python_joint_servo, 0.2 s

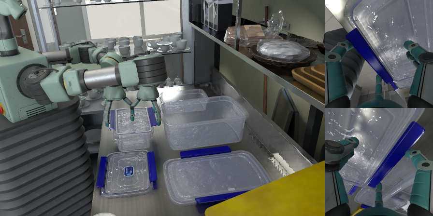R joints 108 56 -115 117 -111 93 -114, 421 -290 96, -5 1 -100, 81 -58 -5, 124, tips 0 -70 147, 61 35 147, -61 35 147. L joints 89 -16 -89 91 -123 111 35, 322 -187 103, -6 2 -100, 81 -58 -6, 124, tips 0 70 146, 61 -35 147, -61 -35 146. Torso joints 365. Base. Camera -263 -1118 645, 61 66 -43, 71 -70 -5
right.servo_j([1.881, 0.976, -2.004, 2.040, -1.933, 1.625, -1.996])
right.gripper.move(0.124)
right.move_thumb(0.000, -0.070, 0.147)
right.move_index(0.061, 0.035, 0.147)
right.move_middle(-0.061, 0.035, 0.147)
left.servo_j([1.556, -0.280, -1.552, 1.582, -2.155, 1.942, 0.608])
left.gripper.move(0.124)
left.move_thumb(0.000, 0.070, 0.146)
left.move_index(0.061, -0.035, 0.147)
left.move_middle(-0.061, -0.035, 0.146)
torso.move(0.365)
base.move(0.000, 0.000, 0.000)

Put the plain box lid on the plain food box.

right.servo_j([1.870, 0.980, -2.008, 2.046, -1.937, 1.617, -1.997])
right.gripper.move(0.109)
right.move_thumb(0.000, -0.070, 0.146)
right.move_index(0.061, 0.027, 0.147)
right.move_middle(-0.061, 0.030, 0.146)
left.servo_j([1.547, -0.287, -1.559, 1.568, -2.166, 1.929, 0.611])
left.gripper.move(0.109)
left.move_index(0.061, -0.029, 0.147)
left.move_middle(-0.060, -0.027, 0.147)
